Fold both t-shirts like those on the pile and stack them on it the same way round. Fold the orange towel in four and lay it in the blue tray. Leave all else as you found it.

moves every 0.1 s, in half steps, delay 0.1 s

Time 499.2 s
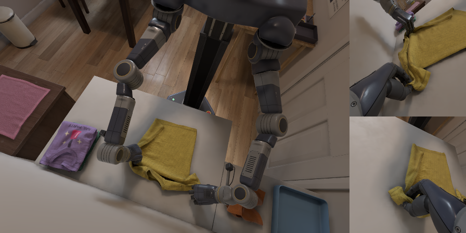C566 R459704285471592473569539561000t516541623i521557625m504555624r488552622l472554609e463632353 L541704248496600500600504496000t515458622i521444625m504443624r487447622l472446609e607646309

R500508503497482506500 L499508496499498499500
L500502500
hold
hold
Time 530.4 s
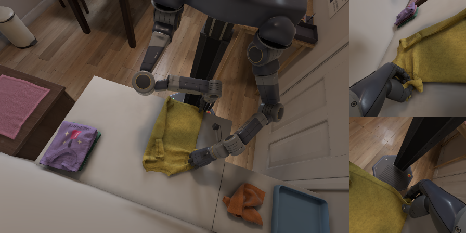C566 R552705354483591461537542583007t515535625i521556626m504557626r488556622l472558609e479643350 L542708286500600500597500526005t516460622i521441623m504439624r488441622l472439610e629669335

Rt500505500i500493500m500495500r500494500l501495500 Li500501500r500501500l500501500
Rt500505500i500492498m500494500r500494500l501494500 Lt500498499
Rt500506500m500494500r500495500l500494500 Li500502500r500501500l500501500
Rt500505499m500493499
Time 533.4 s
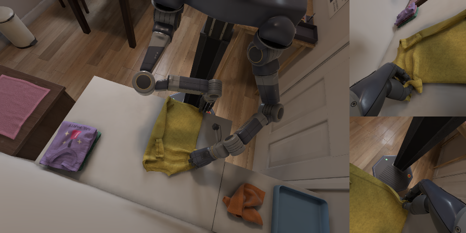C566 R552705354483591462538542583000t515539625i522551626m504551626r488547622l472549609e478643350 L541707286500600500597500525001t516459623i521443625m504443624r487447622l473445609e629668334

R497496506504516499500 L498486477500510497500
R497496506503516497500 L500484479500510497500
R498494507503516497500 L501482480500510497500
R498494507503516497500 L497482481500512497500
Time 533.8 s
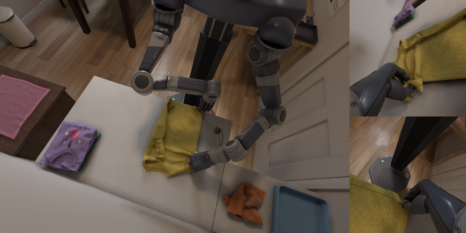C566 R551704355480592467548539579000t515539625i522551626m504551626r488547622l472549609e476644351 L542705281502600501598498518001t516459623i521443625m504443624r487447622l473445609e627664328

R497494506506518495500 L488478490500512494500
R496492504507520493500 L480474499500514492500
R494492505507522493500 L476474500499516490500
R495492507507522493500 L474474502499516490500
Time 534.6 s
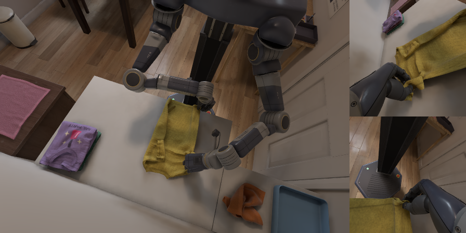C566 R550702356481597483574525563000t514538625i522551626m504551626r488547622l472549609e466648358 L534695279514599500599486496001t516459623i521443625m504443624r487447622l473445609e616652314

R490496507508524488500 L463486510498518489500
R490496507508524488500 L463486512498518489500
R491494505508524488500 L464484511498518489500e452466477
R491494505509524486500 L464486511496518487500
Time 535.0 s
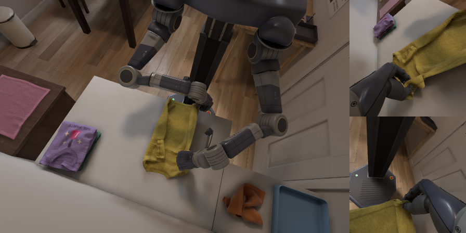C566 R548701357488599492586515549000t514539625i522551625m504551626r488547622l472549609e459652366 L527692281523597496596477482001t517459623i522443625m504443624r487447622l473445609e606646309

R491496508508524485500 L464496511496516487500
R488496508506524486500 L464504511495516488500
R488498508506524486500 L464508511494514487500
R488500508505524485500 L463510512494514487500
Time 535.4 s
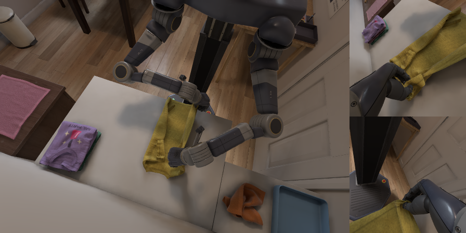C566 R546700358497600498594503533000t514539625i522550625m504551626r488547622l472549609e453657377 L519691283531595490590468471001t517459622i522443625m504443624r487447622l473445609e595641306

R488500508504524483500 L463510512494516487500
R488502508504524483500 L465510513495516488500
R490502509502522482500 L468514510496512490500
R490502509502522482500i498491497 L473518509495510491500
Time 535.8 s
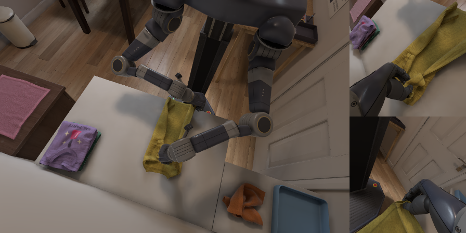C566 R543700358510599500598490515000t513539625i522550625m504551626r488547622l472549609e448662393 L511694286538591483583458463001t517459622i522443625m504443624r487447622l473445609e583638307

R490502509504524483500 L474522507493510493500
R490502509504524483500 L474522507495508494500
R490504509501522483500e491506573 L474522507495508494500
R488506511498522483500 L477520507496508496500
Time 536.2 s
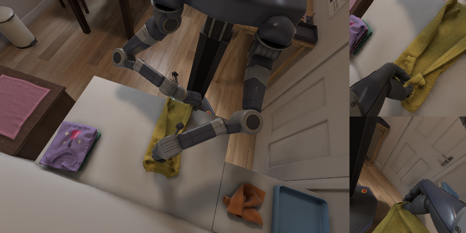C566 R541700359523597499597477497000t512538625i521550625m504551626r488547622l472549609e446665409 L505698287542588478577452459001t517459622i522443625m504443624r487447622l473445609e574638309

R488508511496522484500 L487512504497506497500
R491508511496520484500
R491508511498520483500
R491508511498522483500
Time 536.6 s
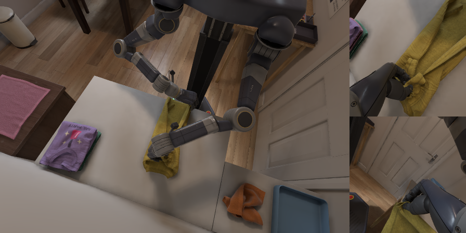C566 R539701360534594492592465482000t512538625i521550625m504551626r488547622l472549609e446665425 L502700288543587475575450456001t517459622i522443625m504443624r487447622l473445609e571638310

R491510511498522483500
R491510511496518484500
R494506508498510491500
R500504506500504497500
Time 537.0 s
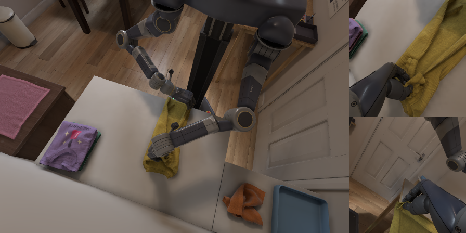C566 R537703361544588484583453470000t512538625i521550625m504551626r488547622l472549609e448663438 L502700288543587475575450456001t517459622i522442625m504443624r487447622l473445609e571638310

hold
hold
hold
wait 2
R508496503501496501500 L506494497501498501500
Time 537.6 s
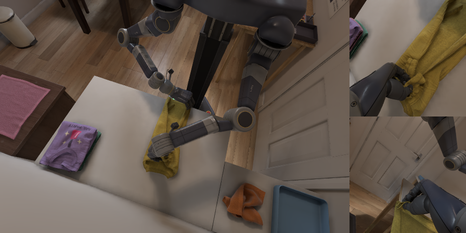C566 R536703361544588483583453469000t512538625i521550625m504551626r488547622l472549609e448663438 L502700288543587475575450456001t517459622i522442625m504443624r487447622l473445609e571638310

R514490501501492504500 L512490495501496504500e516492491
R518490499503492506500 L516490494501494504500e520494490
R520494498503492506500 L519492494501494504500
R521498500503494506500 L520494495
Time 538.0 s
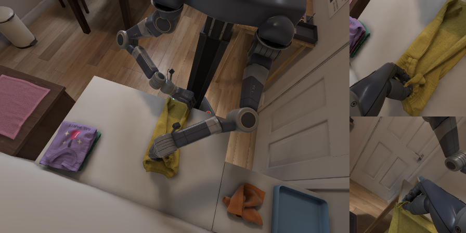C566 R539701360542589486585455472000t512538625i521550625m504551626r488547622l472549609e448665432 L504698287542588477577452458001t517459622i522442625m504443624r487447622l473445609e575637308

R521500500501496504500 L520498495501498501500
R521502500501496504500 L516502496500498500500
R520506501 L513506499
R515512502501502499500 L507512502499500499500
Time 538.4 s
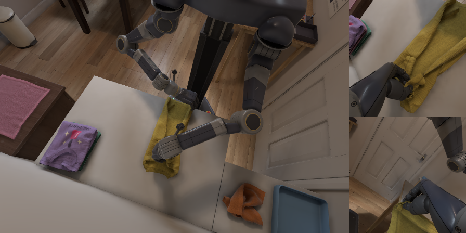C566 R543701359540591488587458474000t512538625i521550625m504551626r488547622l472549609e449667427 L507698287541588478578453459001t517459622i522442625m504443624r487447622l473445609e578638308

R508516503499504496500 L501514501497502497500
R504512504 L500510500
R503506506500502500500 L501504499499500499500
hold
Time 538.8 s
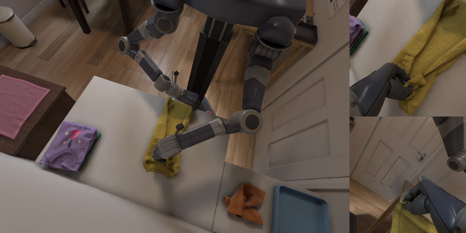C566 R544703359541590486585456472000t512538625i521550625m504551626r488547622l472549609e449668429 L507700287542588477577452458001t517459622i522443625m504443624r487447622l473445609e577639308

hold
hold
R498502504503496506500 L496504504500502500500
R493504504505494512500t504516495 L488506511499506501500t499498499i499502499m500499500r500498500l499498500
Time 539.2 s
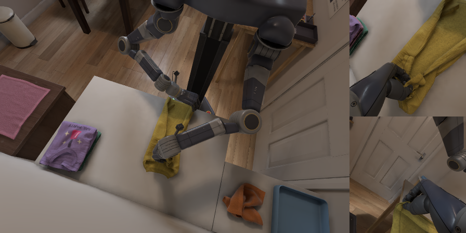C566 R543703359540591486586458472000t512538625i521550625m504551626r488547622l472549609e449668428 L507701287543588477577452458001t517459622i522443625m504443624r487447622l473445609e576639309

R491504505506490519500t504511496i500496498m500498498r500503500l500503500 L490508509500506503500t498506501i499498500m500496501r500493500l500494500
R490504504507490526500t503506498i500500499m500500499r500505500l500505500 L494506505501502504500t498510502i500495500m500494501r500492499
R486504502509490530500t503494499i500513500m500511499r500514500l500516501 L496502504507500510500t498514502i500491501m500491501r500489500l500490500
R482500501509490530500t503502499i500510501m500503500r500506500l500505500 L494500508511500517500t499508501i500495500m500496500r500494500l500493500
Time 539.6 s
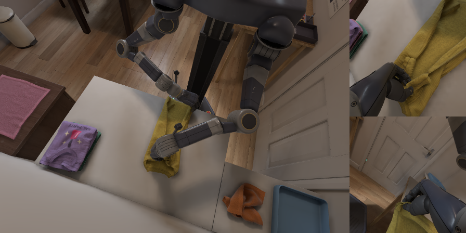C566 R540704359525597494594474476001t513537625i521552626m504554625r488554622l472556610e448668420 L504702289538590478577456455016t515468624i521437625m504437625r487438621l473437610e576640309

R479498500508492533500t503492499i500510498m500510500r500508499l501507499 L491500511512500522500t500509500i500493500m500493500r500491500l500490500
R476496500507492537500t501497500i500504499m500503500r500503500 L488502514513500523500t500503500i500498500m500497500r500497500l500496500
R476494500507490537500t500489500i500510500m500510500r500511500l501509500 L484500515514500525500t500506500i500494500m500494500r500494500l500494500
R474494502507490537500t500495500i500505501m500504500r500505500l500506500 L481500518516500526500t500503500i500497500m500497500r500497500
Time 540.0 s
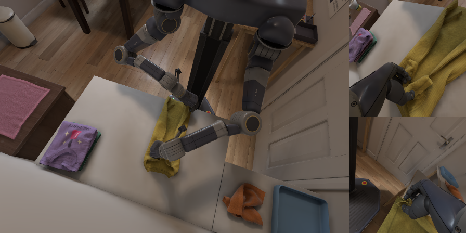C566 R534704359499600500598501482017t515531624i521563625m504563625r487563622l473564609e447666406 L500702291522597487584474451029t515476624i521431625m504431625r487431622l472429610e581645310

R474496504507490534500t500489500i500511500m500510500r500510500l500511500 L479498516516500526500t500504500i500495500m500496500r500496500l500496500
R476496506504490531500t500497500i500503500m500503500r500504500l500504500 L479498516514500525500e510518508
R476496506502492523500t500491500i500508500m500509500r500509500l500509500 L479498516513500520500m500498500
R476494506501492513500 L478496515509500516500r500499500
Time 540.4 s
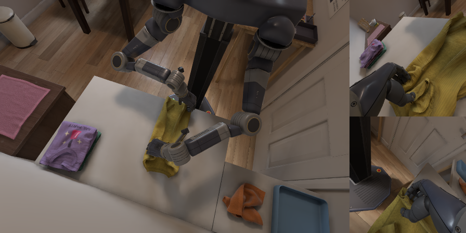C566 R527703360477597503597523489034t515523624i521571625m504571625r487572622l473574609e447662394 L495702295504600498586495450037t515479624i521427625m504427625r487427622l472425610e583650312

R477490507501490504500i500505500r500505500 L477494516506500513500
R478482506501490501500t500497500m500502500r500502500l500502500 L478488515505500509500t500501500i500499500m500499500r500499500l500498500
R483464502500486500500i500502500m500501500r500502500l500502500 L483466511501500501500r500499500
R487450498500482500500t500497500i500503500m500503500r500503500l500503500 L493446507496500496500t500502500i500499500m500498500r500498500
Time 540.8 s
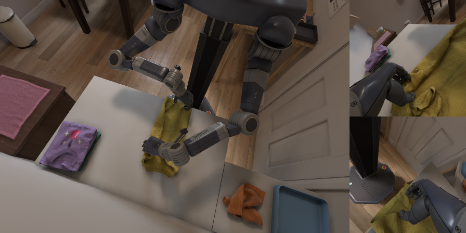C566 R522698361475597501597525497045t515517624i521577625m504577625r487577622l473579609e444658393 L490699298498600501586502450039t515480624i521426625m504426625r487426622l472423610e581650312

R486458499500476503500 L528448498496498493500i500499500m500499500
R484472504498472504500t500496500i500503500m500503500r500503500l500503500 L566464486496496493500t500502500i500499500m500499500l500499500e552488483
R483480505498470504500 L584470480495496491500i500499500m500499500
R480482505500470503500t500497500i500503500m500503500r500503500l500503500 L586470481495498491500t500502500i500498500r500499500l500498500
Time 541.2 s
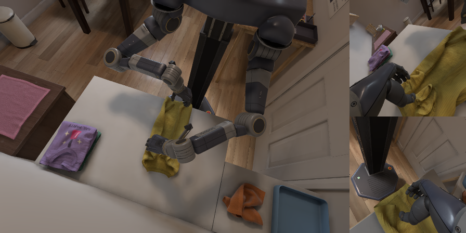C566 R518691361473596495595528516052t515513624i521580625m504580625r487581622l473583609e442653389 L501690295504600498587495452042t515482624i521425625m504425625r487424622l472422610e591647309

R478482506500470503500t500498500 L583472481496498493500i500499500m500499500
R477480505500470503500t500497500i500504500m500503500r500504500l500503500 L582472480498496491500i500499500m500498500r500498500l500498500
R479480503498468504500 L583472481496496490500i500499500e555488495
R480482505500472506500m500502500 L576474482495496491500m500499500e553484495
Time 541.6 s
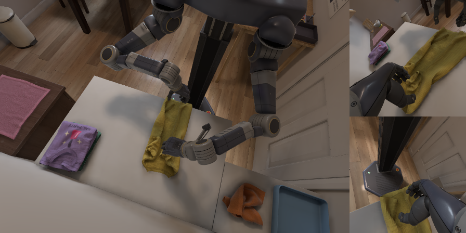C566 R513687361473596488588530538058t515510624i521584625m504583625r487584622l472586609e440648388 L519684291510599495588489454045t515483624i521423625m504423625r487422622l472420610e604646309

R488490505500482503500 L547484489
R497496503 L516494499
hold
hold
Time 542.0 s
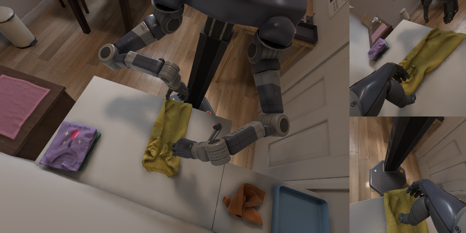C566 R512685361473595485584531545060t515510624i521585625m504584625r487585622l472587609e439647387 L525682289512599493588486455045t515483624i521423625m504422625r487422622l472420610e608645309

L467502511499496493500t500501500i500499500r500499500
L433504521495490488500t500502500m500499500l500499500
L417506525494486487500i500499500
L418508526494486487500i500499500m500499500r500499500l500498500
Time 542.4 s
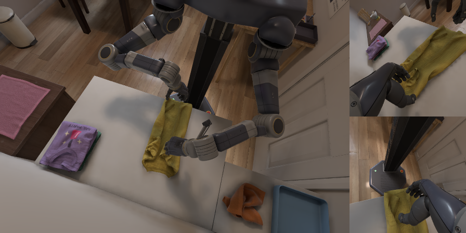C566 R512685361473595485584531545060t515510624i521585625m504584625r487585622l472587609e439647387 L514683292520598492590479461048t515484624i521422625m504422625r487421622l472419610e597642306

L421510529494486487500i500499500m500499500e417472498
L424512529494488487500
L425512531493490490500
L425514533495492491500
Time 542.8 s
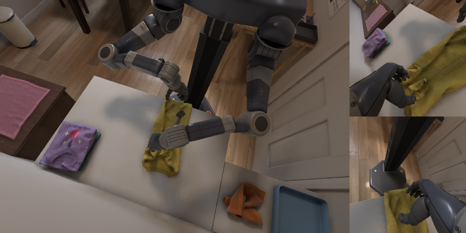C566 R512685361473595485584531545060t515510624i521585625m504584625r487585622l472587609e439646387 L497686298530595491590468471049t515485624i521421625m504421625r487421622l472418610e579637307

L429520532495494491500
L438530530498496491500
L464550517
L493560504e488520514
